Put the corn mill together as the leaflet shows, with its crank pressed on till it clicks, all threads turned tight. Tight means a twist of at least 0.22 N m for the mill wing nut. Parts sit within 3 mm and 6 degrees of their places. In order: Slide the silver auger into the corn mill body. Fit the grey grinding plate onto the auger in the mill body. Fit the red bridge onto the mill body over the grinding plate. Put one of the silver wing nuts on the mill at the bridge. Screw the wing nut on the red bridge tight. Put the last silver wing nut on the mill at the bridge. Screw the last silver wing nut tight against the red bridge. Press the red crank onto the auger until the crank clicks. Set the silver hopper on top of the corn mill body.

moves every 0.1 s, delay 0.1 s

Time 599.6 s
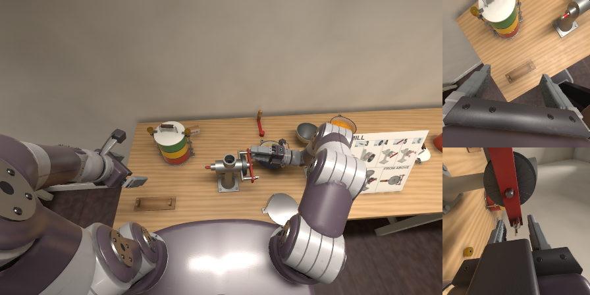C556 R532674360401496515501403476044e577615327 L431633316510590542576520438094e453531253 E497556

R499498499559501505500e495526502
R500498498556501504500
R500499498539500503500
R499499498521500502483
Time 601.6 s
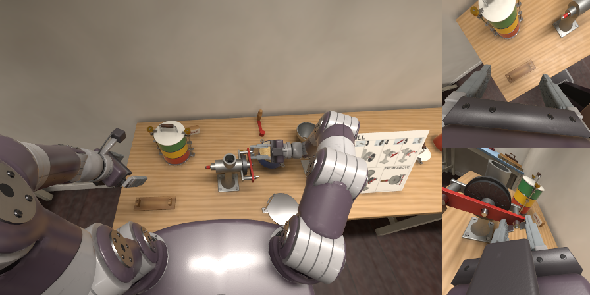C556 R532673360402520504495457590035e576600330 L431633316510590542576520438094e453531253 E497556

R499501496440499495500
R499501496443499495500
R499501496460498496500
R499501496479498498500
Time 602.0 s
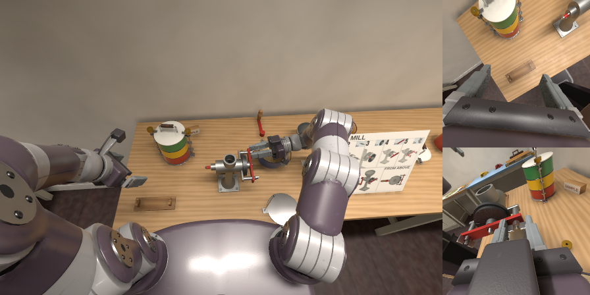C556 R532673359403522488495528596035e574601332 L431633316510590542576520438094e453531252 E497556

R499501496492499499500
hold
hold
R499500496
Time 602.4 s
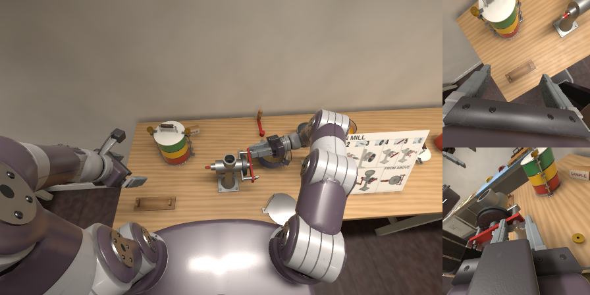C556 R532673359403522486495539592035e573603333 L431633316510590542576520438094e453531252 E497556

R499499496501499500510
R499499497501499500509
hold
R500499499500499500500
R500499499504499500500
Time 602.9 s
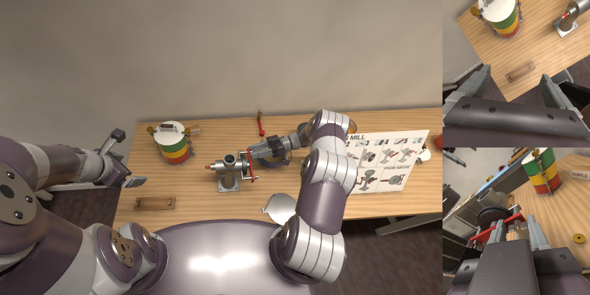C556 R531673359403522486495538592044e573603333 L431633316510590542576520438094e453531252 E497556

R499500500524500502500
R499500499547500504500
R500499499558500504500
R500498499559500504500
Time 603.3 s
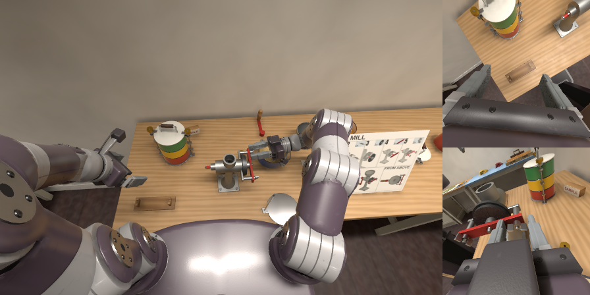C556 R531673359403523492493505600044e574601331 L431633316510590542576520438094e453531252 E497556

R500499499559500504500
R500499500559500504500
R500499500560500505500
R500499500560500505500
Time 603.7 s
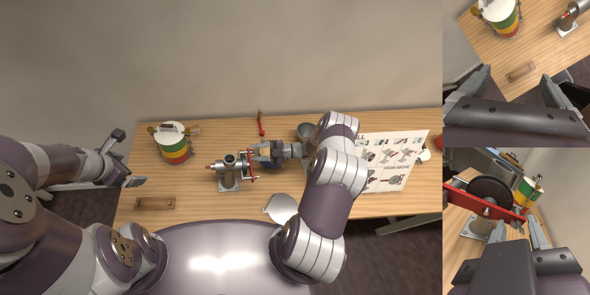C556 R531673359402516510495426568044e576601329 L431633316510590542576520438094e453531253 E497556

R500499499560500505500
R500499499559500504500
R500499499559500505500
R499499499560500505500
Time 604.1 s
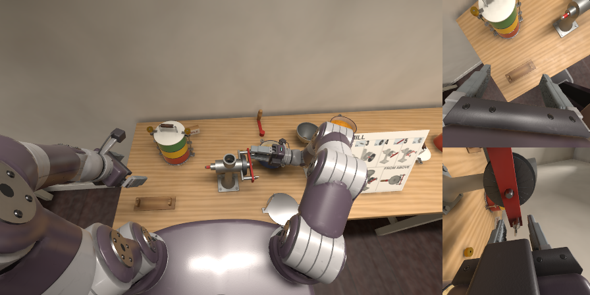C556 R531673360401498515500401486044e577611327 L431633316510590542576520438094e453531253 E497556

R499499498560500505500
R500499498556501505500
R500499499539501504500
R499499499521500502483
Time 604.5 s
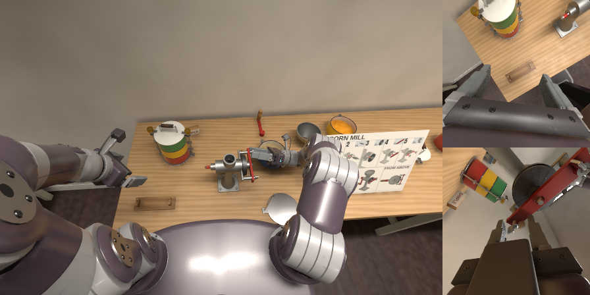C556 R532672359402482505505446416044e575623327 L431633316510590542576520438094e453531253 E497556

R499499498508500500500
hold
hold
R499499498495500500500e502497502
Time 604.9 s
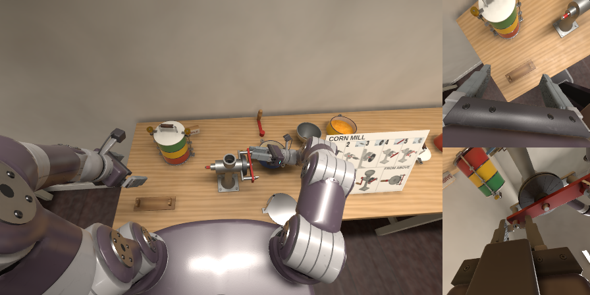C556 R531672359402480502506464407035e574625326 L431633316510590542576520438094e453531252 E497556

R499499498475500498500e505488503
R499499498453500496500
R499499498442500495500
R499499498441500495500
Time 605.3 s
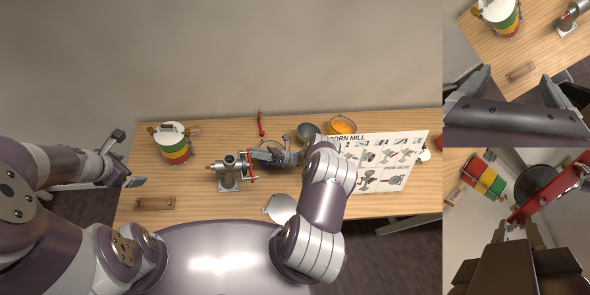C556 R531673359402484509504434425035e575621327 L431633316510590542576520438094e453531252 E497556

R499499498440500495500
R499499497440500495500
R499499497440500495500
R499499497440499495500
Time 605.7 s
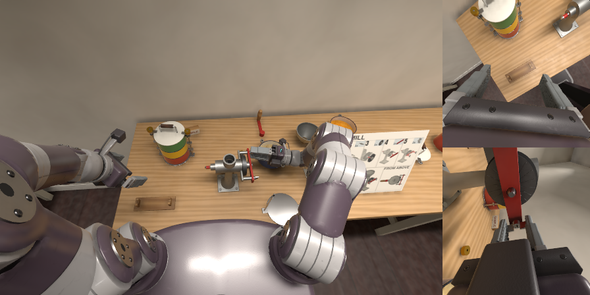C556 R531673360401501516499400503035e577609327 L431633316510590542576520438094e453531253 E497556

R499499497441499495500
R499499497440499495500
R499499497440499495500
R499499497441499495500
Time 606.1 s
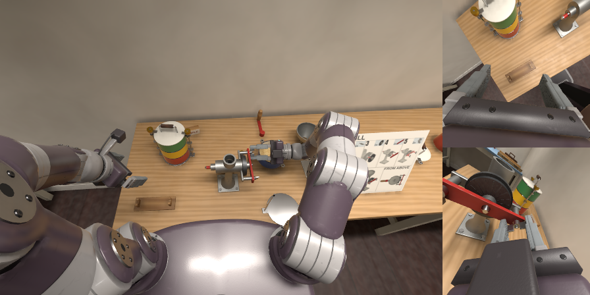C556 R532673359402519508495439579035e576600329 L431633316510590542576520438094e453531252 E497556

R499499497441499495500
R499499497444499495500
R499499497461499497500
R499499497480499498510
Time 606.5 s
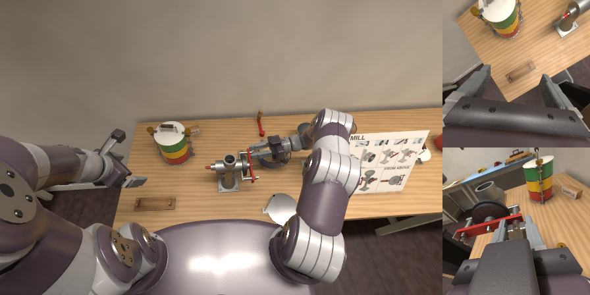C556 R532673359403523489494521598035e574602332 L431633316510590542576520438094e453531252 E497556

R499499497492499499509
hold
R500499498500500500500
R500499499504500501500
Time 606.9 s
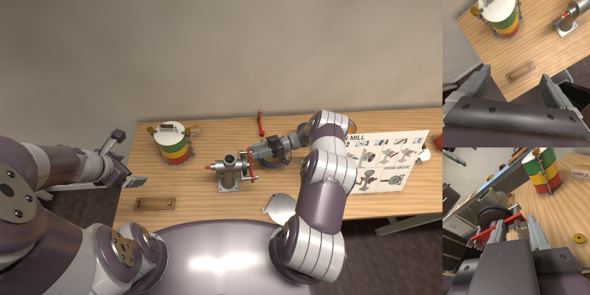C556 R531673359404522485494539592044e573603333 L431633316510590542576520438094e453531253 E497556

R500499500525500502500
R499499500547500504500
R500499499558500504500
R500499499559500504500
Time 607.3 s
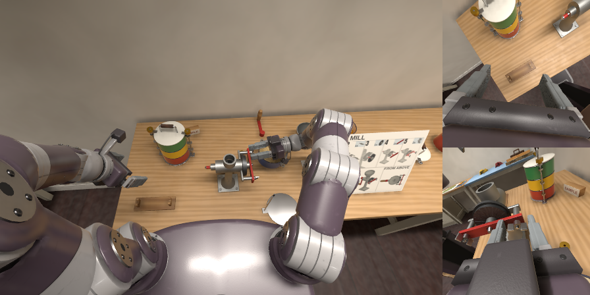C556 R531673359403523495493494600044e575600330 L431633316510590542576520438094e453531253 E497556

R500499499559500504500
R500499500559500505500
R500499500560500505500
R500499500560500504500
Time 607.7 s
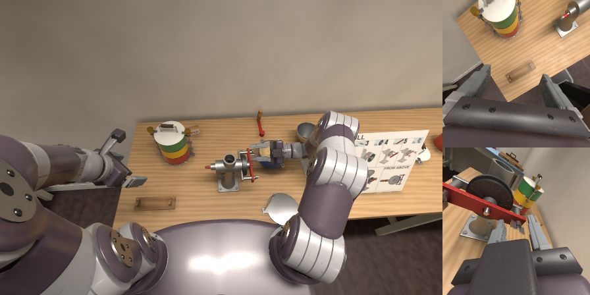C556 R531673359402516510495426567044e576601329 L431633316510590542576520438094e453531253 E497556

R500499499559500504500
R499499499559500505500
R500499499560500505500
R500499499560500505500
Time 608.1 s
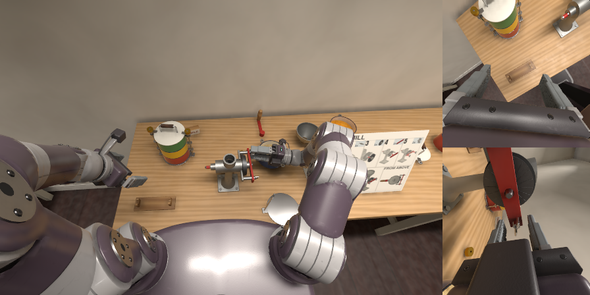C556 R531673360401498515500401487044e577611327 L431633316510590542576520438094e453531253 E497556

R499499499559500505500
R499499498555500505500e494525502
R499499498539501504500
R500499499520501502483
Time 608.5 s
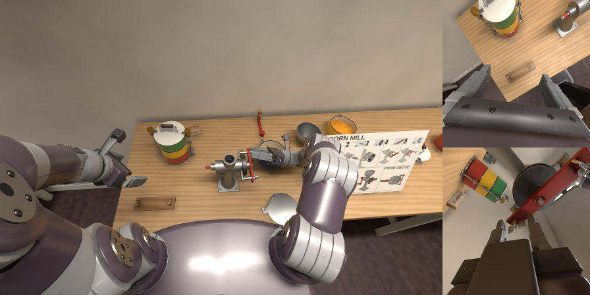C556 R531673359402482505505446416044e575623327 L431633316510590542576520438094e453531253 E497556

R500498499508500500500
R500499498502500500500
hold
R499499498496500500500
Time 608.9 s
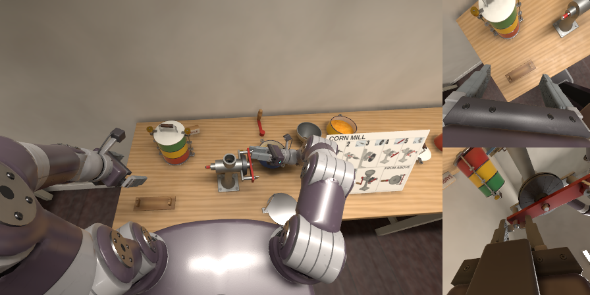C556 R531672359402480502506463407035e574625327 L431633316510590542576520438094e453531252 E497556

R499499498475500498500
R499499498453500496500
R499499498443500496500
R499499498441500495500
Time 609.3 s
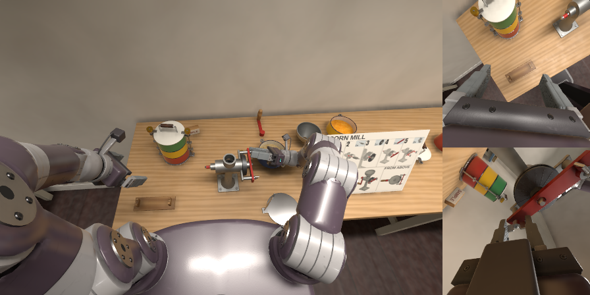C556 R531672359402484509504434425035e575620327 L431632316510590542576520438094e453531252 E497556

R499499498441500495500
R499499498441500495500
R499499498440499495500
R499499498440499495500
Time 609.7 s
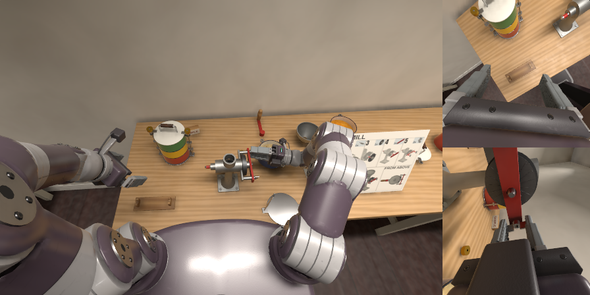C556 R531672359401502516499400503035e577608327 L431633316510590542576520438094e453531252 E497556

R499500497441499495500
R499500497441499495500
R499500497440499495500
R499500497441499495500
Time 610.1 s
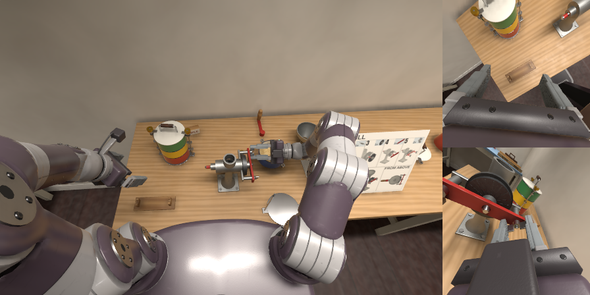C556 R532672359402518508495439579035e576600329 L431633316510590542576520438094e453531252 E497556

R499499497440499495500
R499499497444499495500
R499499497460499496500
R499499497480499498500
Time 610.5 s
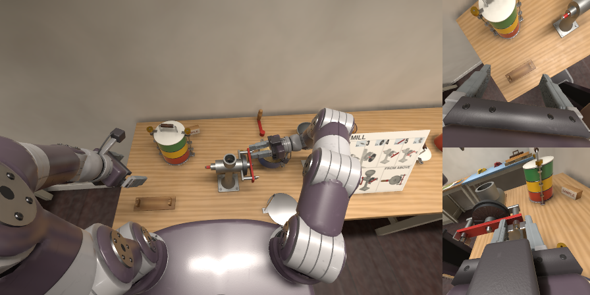C557 R532672359403523490494521598035e574601332 L431633316510590542576520438094e454531252 E497556

R499499497492499499500
hold
hold
R499499497500499500510
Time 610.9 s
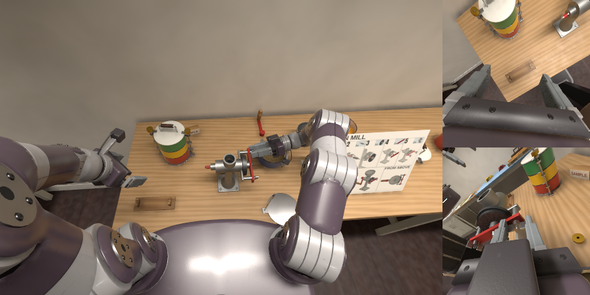C556 R531672359404522485495539592035e573602333 L431633316510590542576520438094e453531252 E497556

R499499497501499500509
R500499498505500500500
R500499499525500502500
R500499500546500504500
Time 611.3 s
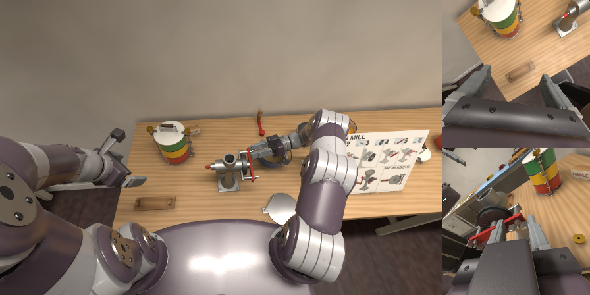C556 R531672359404522485494536593044e573602333 L431632316510590542576520438094e453531252 E497556

R500500500557500505500
R500499499560500504500
R500499499560500504500
R500499500559500504500
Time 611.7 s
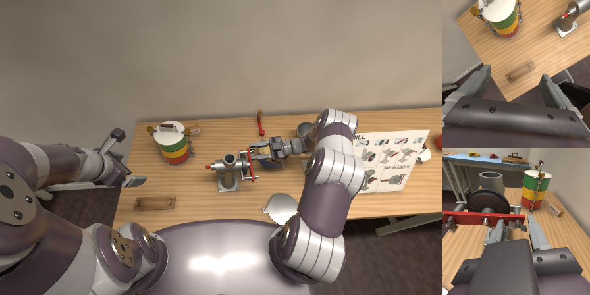C556 R531672359402522502494462592044e575599330 L431633316510590542576520438094e453531252 E497556

R499499500559500505500
R499499499560500505500
R500499499559500504500
R500499499559500504500
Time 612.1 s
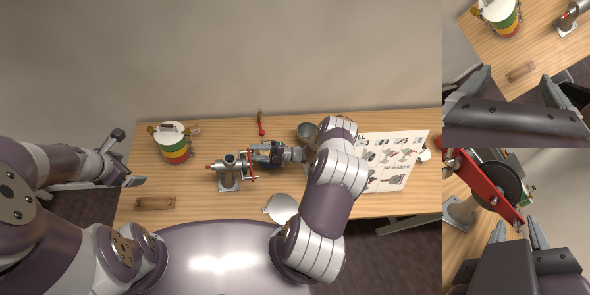C556 R531672359401507515497404529044e577605328 L431633316510590542576520438094e453531252 E497556

R500499499560500505500
R500499499560500505500
R500499499559500505500e495528502 Le500499500
R499499499555500505500
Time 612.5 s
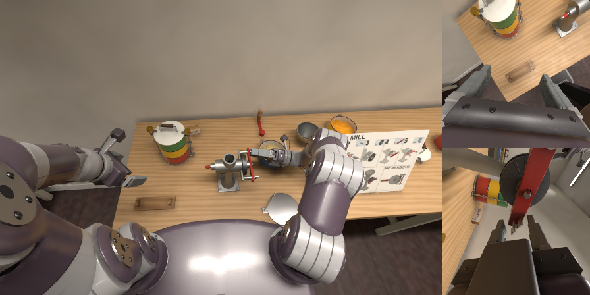C556 R531672360401489512503417445044e576617327 L431632316510590542576520438094e453531252 E497556

R499499498540500504500
R499499498520501502483
R500499498508501501500
R500499498502500500500
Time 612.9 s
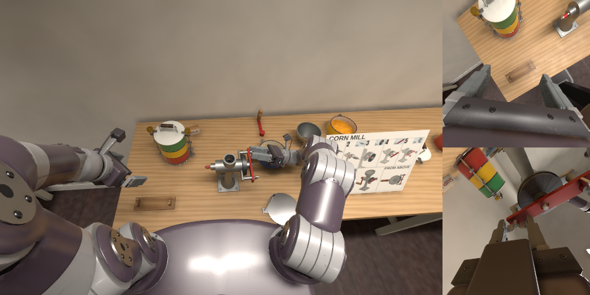C556 R531672359402481502506462408035e574624327 L431633316510590542576520438094e453531252 E497556

hold
R500499498495500500500
R499499498475500498500
R499499498453500496500
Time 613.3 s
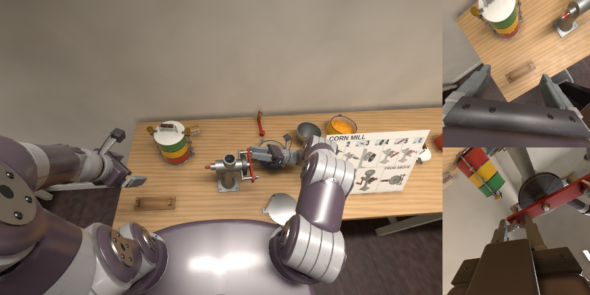C556 R531672359402480502506462408035e574625327 L431633316510590542576520438094e453531252 E497556

R499499498442500495500
R499499498440500495500
R499499498440500495500
R499499498440500495500
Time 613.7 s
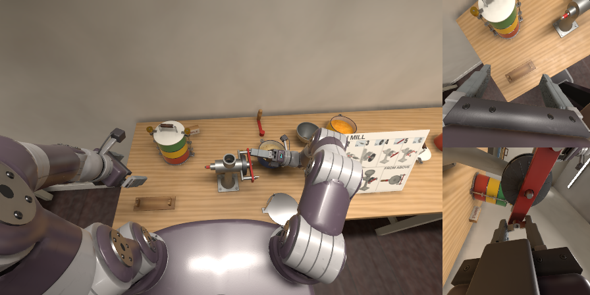C556 R531672359401494515501404470035e577611327 L431633316510590542576520438094e453531252 E497556

R499499498441500495500
R499500497440499495490
R499500497440499495500
R499500497440499495500
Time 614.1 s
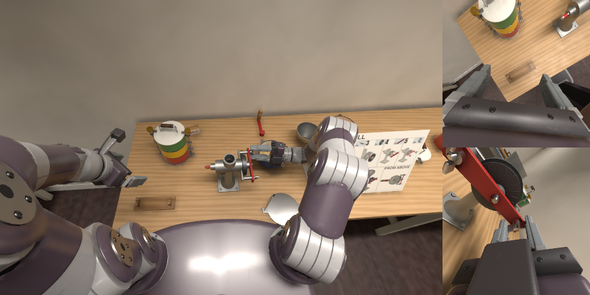C556 R531672360402511514497411545035e577603328 L431633316510590542576520438094e453531252 E497556

R499499497440499495500
R499499497440499495500
R499499497441499495500
R499499497444499495500
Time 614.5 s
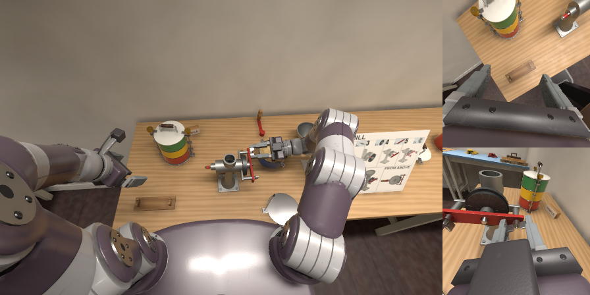C556 R532672359403523497494489599035e574600331 L431633316510590542576520438094e453531252 E497556

R499499497461499496500
R499499497479499498510
R499499497492499499509
R500499497498499500500
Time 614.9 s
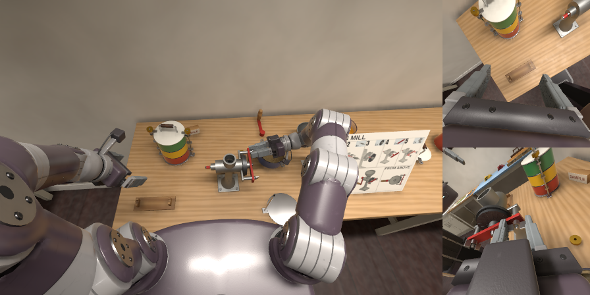C557 R531672359404522486495537593043e573602332 L431633316510590542576520438094e453531252 E497556

R500499499
R499499500504500500500
R499500500525500502500
R500499499547500504500
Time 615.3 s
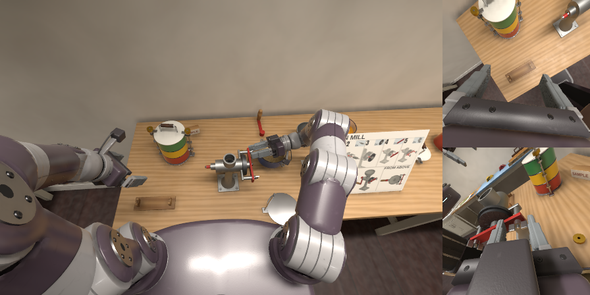C556 R531672359404523486494533594044e573602332 L431633316510590542576520438094e453531252 E497556

R500499499558500504500
R500499499560500504500
R500499499560500505500
R500499500560500505500
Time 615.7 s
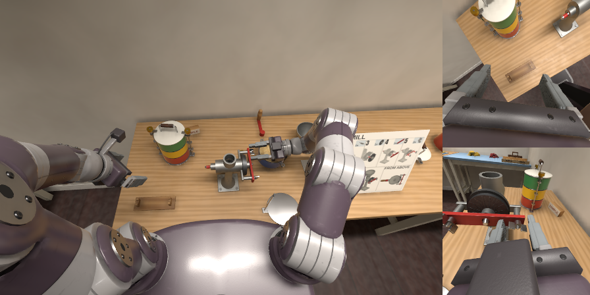C556 R531672359402522502493462592044e575599330 L431633316510590542576520438094e453531253 E497556

R500499500560500504500
R500499499559500504500
R500499499559500505500
R500499499559500505500
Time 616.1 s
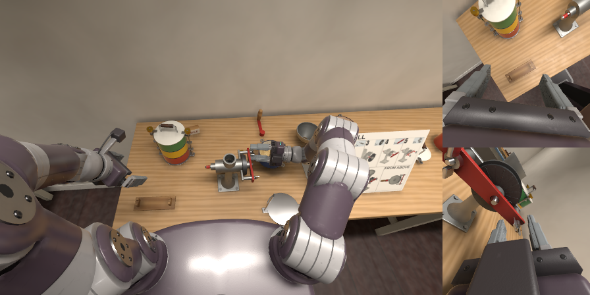C556 R531672359401508515497404529044e577605327 L431633316510590542576520438094e453531253 E497556

R499499499559500505500
R499499499559500505500e497527502
R500499499559501505500 Le499498502
R500499499556501505500
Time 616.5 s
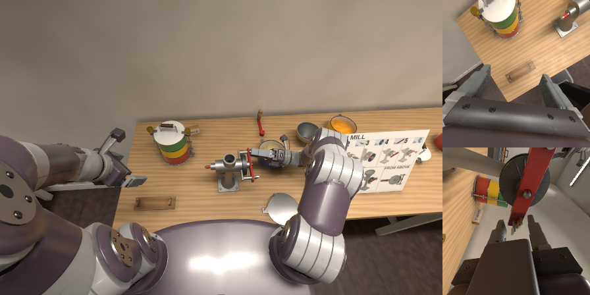C556 R531672359401487510504423436044e576619328 L431632316510590542576520438094e453531253 E497556

R499499499539500503500
R499499498521500501483
R499498498508500501500
hold
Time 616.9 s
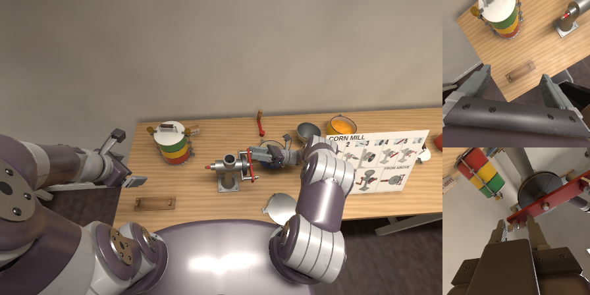C556 R531673359402481502506461408035e574625327 L431633316510590542576520438094e453531253 E497556

hold
R500499498496500500500
R500499498476500498500
R500499498453500496500
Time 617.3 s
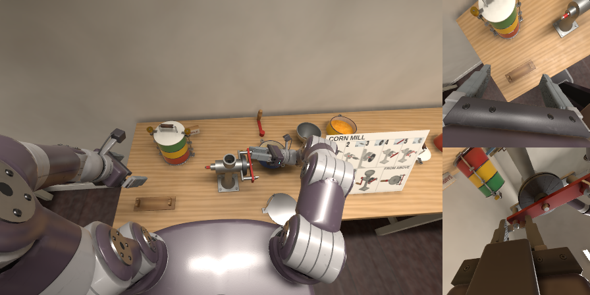C556 R531673359402480502506462408035e574625327 L431633316510590542576520438094e453531252 E497556

R500499498442500495500
R499499498440500495500
R499499498440500495500
R499499498441500495500
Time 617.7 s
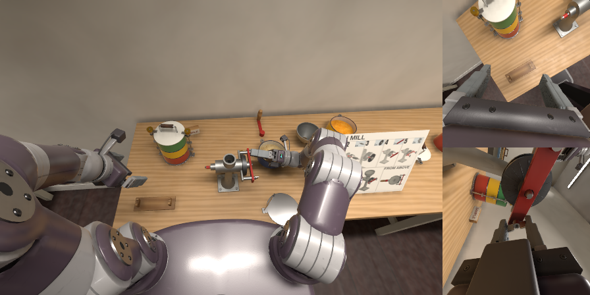C556 R531673359401494515501404471035e577611327 L431633316510590542576520438094e453531253 E497556

R499499498441500495500
R499500498440500495500
R499500497441499495500
R499500497441499495500
